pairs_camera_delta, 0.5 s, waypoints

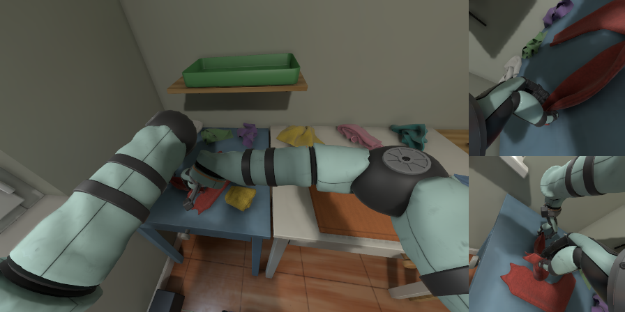R -129 106 502, 0 68 74, -75 -49 45, 0, tips 14 38 103, 19 48 105, 4 45 104. L -274 100 665, 8 73 68, -28 67 -68, 18, tips 13 -25 104, 18 -55 105, 4 -57 105. Base. Head 17 29. Camera 1257, -8 -73 -68

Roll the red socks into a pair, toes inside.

R: position x=+0 y=+0 z=+1 thumb thumb_x=+3 thumb_y=+25 thumb_z=-14 index index_x=-3 index_y=-18 index_z=-9 middle middle_x=+0 middle_y=-8 middle_z=-4 | L: position x=+0 y=+1 z=+2 rotation rx=+0.0 ry=+0.0 rz=+0.1 grip=-18 thumb thumb_x=+3 thumb_y=-27 thumb_z=-10 index index_x=-1 index_y=+18 index_z=-5 middle middle_x=+0 middle_y=+11 middle_z=-2 | base forward=+0 left=+0 turn_left=+0.0
